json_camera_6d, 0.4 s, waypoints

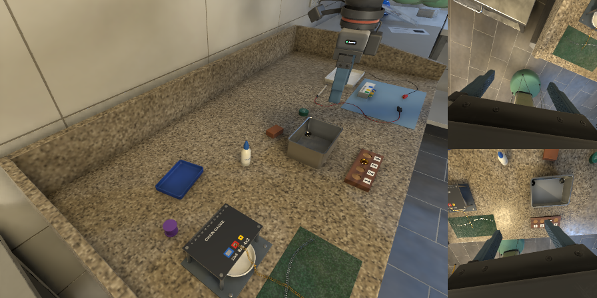R 248 -133 537, 1 78 63, 49 -55 67, 89. L 87 250 67, 1 78 63, 48 -55 68, 110. Camera 519, -1 -78 -63
{"right": {"position": [0.248, -0.133, 0.537], "rotation": [-0.872, -0.300, 0.387, 0.489, -0.553, 0.674], "gripper": 0.089}, "left": {"position": [0.087, 0.250, 0.067], "rotation": [-0.875, -0.297, 0.384, 0.485, -0.554, 0.677], "gripper": 0.110}}

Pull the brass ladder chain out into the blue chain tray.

{"right": {"position": [0.176, -0.069, 0.484], "rotation": [-0.851, -0.325, 0.413, 0.525, -0.544, 0.654], "gripper": 0.067}, "left": {"position": [0.086, 0.251, 0.068], "rotation": [-0.875, -0.297, 0.383, 0.484, -0.555, 0.676], "gripper": 0.110}}
